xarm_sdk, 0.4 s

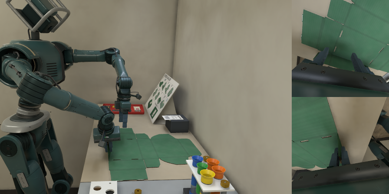R 425 -184 893, 0 43 -91, -98 -20 -9, 8. L 462 2 954, -3 0 -100, 36 -93 -1, 72. Base. Camera 617 -1209 1403, -3 97 -24, 100 5 5
right.set_servo_cartesian([424.9, -184.1, 893.0, -174.0, 24.5, -76.1])
right.set_gripper_position(65)
left.set_servo_cartesian([462.0, 1.6, 954.3, -179.6, 1.4, 21.2])
left.set_gripper_position(554)
base.move(0.0, 0.0, 0.0)

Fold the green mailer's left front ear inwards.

right.set_servo_cartesian([408.6, -139.2, 891.8, -173.9, 24.5, -82.1])
right.set_gripper_position(44)
left.set_servo_cartesian([365.7, 69.0, 955.1, -178.5, 6.1, 62.9])
left.set_gripper_position(387)
base.move(-0.1, -0.1, 0.0)
